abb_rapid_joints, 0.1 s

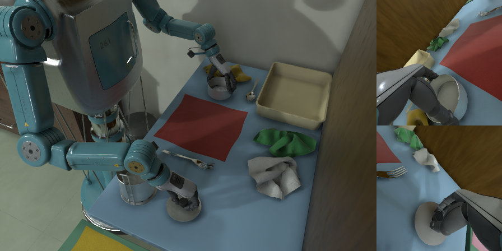R joints 14 25 -13 97 23 -62 6, 497 -270 825, 0 0 -100, 99 17 1, 16, tips 16 30 124, 21 63 125, 4 60 125. L joints -4 36 -7 116 31 -62 6, 407 291 845, 0 0 -100, -97 26 0, 96, tips 15 14 122, 21 -104 125, 4 -100 126. Torso joints 366. Base. Camera 698 -677 1582, -30 65 -70, 91 41 0
T_ROB_R: MoveAbsJ [14.3,25.3,-13.5,96.6,23.4,-62.4,6.1], vmax, fine, tool0;
T_ROB_R: g_MoveTo 16.1;
T_ROB_R: Set_thumb [15.7,30.3,124.0];
T_ROB_R: Set_index [20.9,63.0,125.1];
T_ROB_R: Set_middle [3.9,59.8,124.8];
T_ROB_L: MoveAbsJ [-3.6,35.5,-6.6,116.1,30.6,-62.4,5.7], vmax, fine, tool0;
T_ROB_L: g_MoveTo 96.0;
T_ROB_L: Set_thumb [14.9,14.0,122.1];
T_ROB_L: Set_index [21.4,-104.2,124.7];
T_ROB_L: Set_middle [3.8,-100.3,125.7];
Set_torso [366.1];
Set_base [0.0,0.0,0.0];

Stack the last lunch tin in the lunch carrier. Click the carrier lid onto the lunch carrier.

T_ROB_R: MoveAbsJ [14.7,25.6,-13.3,97.8,23.6,-63.9,6.4], vmax, fine, tool0;
T_ROB_R: g_MoveTo 1.0;
T_ROB_R: Set_thumb [16.7,40.8,120.8];
T_ROB_R: Set_index [20.4,55.5,123.1];
T_ROB_R: Set_middle [4.1,56.5,123.8];
T_ROB_L: MoveAbsJ [-3.4,35.8,-6.5,117.1,30.7,-63.9,6.2], vmax, fine, tool0;
T_ROB_L: g_MoveTo 85.8;
T_ROB_L: Set_thumb [14.9,-6.3,126.1];
T_ROB_L: Set_index [20.6,-93.8,127.5];
T_ROB_L: Set_middle [4.2,-93.9,126.0];
Set_base [0.0,0.1,0.0];
